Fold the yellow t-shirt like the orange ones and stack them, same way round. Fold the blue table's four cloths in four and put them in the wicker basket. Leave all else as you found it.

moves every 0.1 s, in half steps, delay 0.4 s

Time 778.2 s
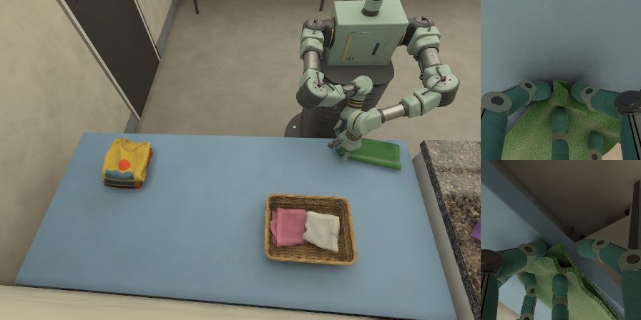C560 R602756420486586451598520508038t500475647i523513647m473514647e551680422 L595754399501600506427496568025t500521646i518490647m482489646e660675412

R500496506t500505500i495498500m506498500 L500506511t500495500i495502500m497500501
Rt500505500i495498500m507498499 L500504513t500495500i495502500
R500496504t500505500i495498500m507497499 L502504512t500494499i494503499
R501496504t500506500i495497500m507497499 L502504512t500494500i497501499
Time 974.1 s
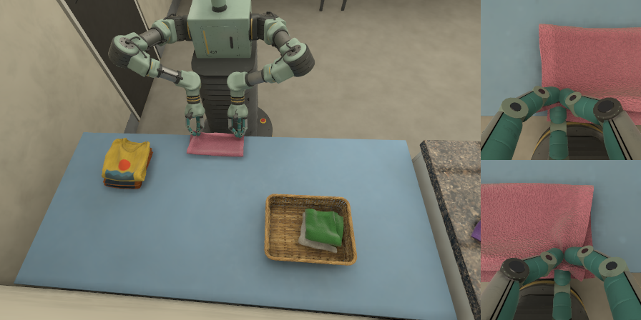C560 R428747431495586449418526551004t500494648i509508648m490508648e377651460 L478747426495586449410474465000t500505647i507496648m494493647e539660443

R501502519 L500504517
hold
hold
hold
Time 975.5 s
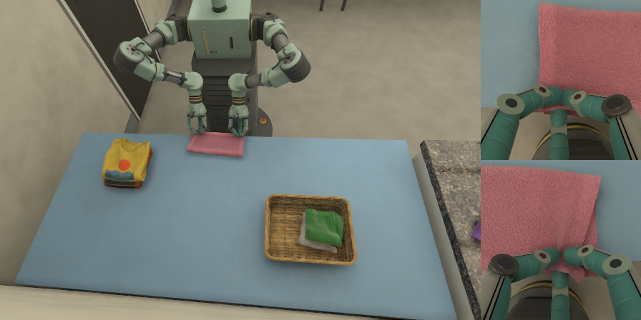C560 R429752436495584446418527550011t500487645i511507644m487507645e380655457 L478752429494584445410472466005t500511644i509498643m491493644e537664442

R500496504 L501496504i498502500m502501500
R500494504 L500496504
Rm501500500 L500494504
R501494504 L500494504
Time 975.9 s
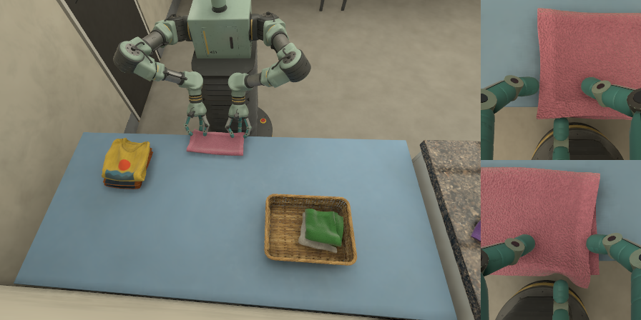C560 R429751436495584446418527550060t500462646i533519646m467519646e381655457 L478751430494584445410472466050t500532646i529483647m471484646e537664442

hold
R500496504 L501496504
R500496504 L501496504
hold
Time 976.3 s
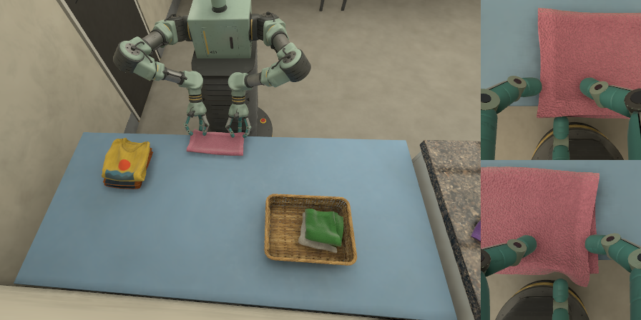C560 R429751436495584446418527550057t500463646i532518646m468518647e381654457 L478751430494584445410472466046t500531647i527485647m473485646e537664442

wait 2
R502488510503500501500 L500488511504500499500
R502478516506500500500 L500476517509500496500
R502464516509506496500 L497462516515504494500
R499456509511512494500 L495454508517508494500
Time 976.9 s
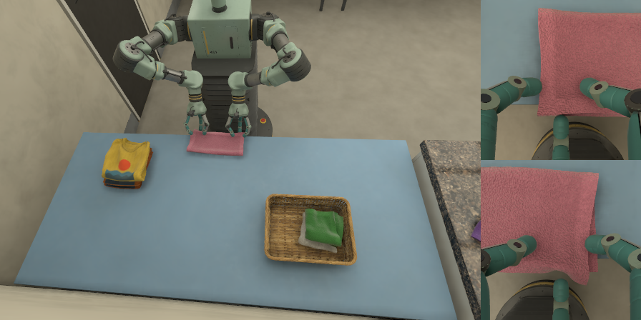C560 R429750436495584446418527550057t500463646i532518646m468518647e380654457 L478751430494584445410472466046t500531647i527485647m473485646e537663442

R497450499511518489500 L492452496519512493500e519454516
R496452491511520489500 L488450485521512492500
R497456486509520490500 L487454477519512493500
R496464484507516491500 L484460474518510496500
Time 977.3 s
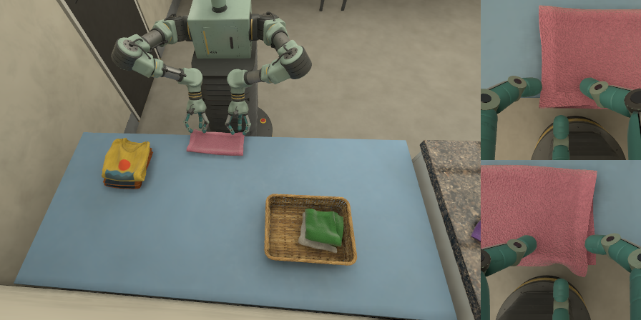C560 R429747438495586449419526552057t500463646i532518646m468518647e380652459 L478747432496586450409475466046t500531647i527485647m473485646e537661443

R498476488 L489472481
L494484489
R499494498502502499500
hold
